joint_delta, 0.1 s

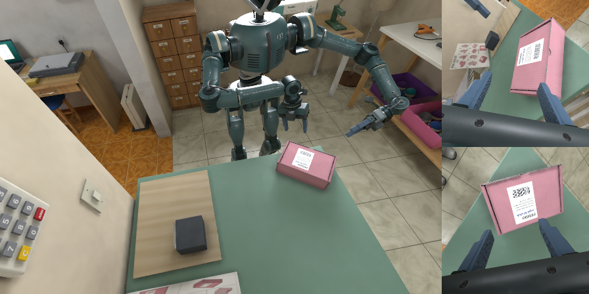R joints 86 21 -86 104 -104 81 129, 451 10 1043, 22 18 -96, 69 67 29, 70. L joints 67 55 -82 66 -27 72 9, 525 245 1007, 4 -92 -39, -33 36 -87, 70. Torso joints 467. Base. Camera 985 -426 1727, -62 11 -78, 28 96 -8

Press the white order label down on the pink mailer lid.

done
